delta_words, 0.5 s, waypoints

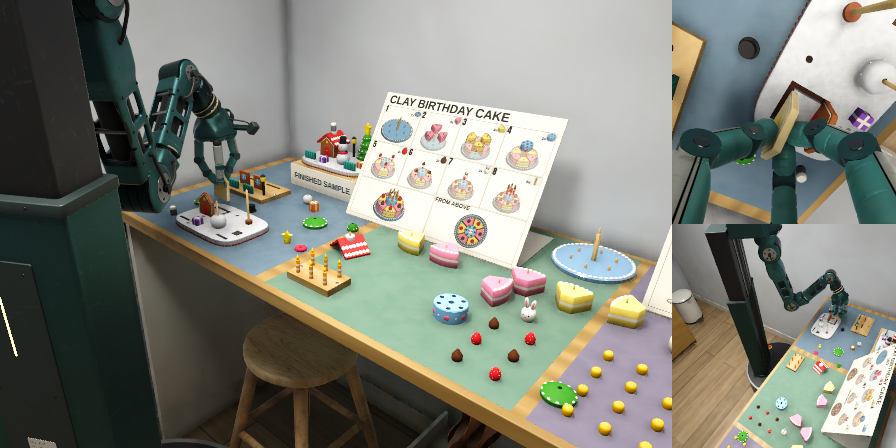R -266 405 1171, 1 100 0, -68 1 -73, 7, tips 0 -15 153, 9 5 152, -9 5 151. Base. Camera 498, 0 41 91, 100 0 0

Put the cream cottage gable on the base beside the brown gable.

R down 12 near 2 tipaway 0 close 7t500506497i496496497m503497498 B500500500
